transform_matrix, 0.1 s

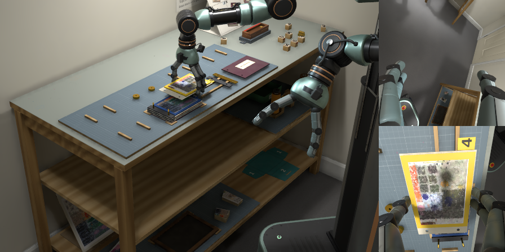R 499 -279 67, -1 1 -100, -64 77 2, 106, tips 0 -64 146, 12 59 147, -12 59 146. L 379 409 282, 55 31 -77, 80 -44 40, 126, tips 0 75 145, 12 -74 147, -12 -74 147. Base. Camera 798 1475 1008, -15 -83 -53, -99 17 1
right matrix: -0.772 -0.636 -0.014 0.499 -0.636 0.772 0.009 -0.279 0.005 0.016 -1.000 0.067; gripper: 0.106; thumb: 0.000 -0.064 0.146; index: 0.012 0.059 0.147; middle: -0.012 0.059 0.146
left matrix: 0.218 0.804 0.554 0.379 0.843 -0.441 0.308 0.409 0.492 0.400 -0.773 0.282; gripper: 0.126; thumb: 0.000 0.075 0.145; index: 0.012 -0.074 0.147; middle: -0.012 -0.074 0.147
base: 0.000 0.000 0.000

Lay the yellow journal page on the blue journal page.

right matrix: -0.772 -0.636 -0.012 0.516 -0.636 0.772 0.009 -0.245 0.003 0.014 -1.000 0.067; gripper: 0.092; thumb: 0.000 -0.054 0.147; index: 0.012 0.053 0.147; middle: -0.012 0.051 0.147
left matrix: 0.218 0.803 0.555 0.380 0.843 -0.441 0.308 0.410 0.493 0.400 -0.773 0.282
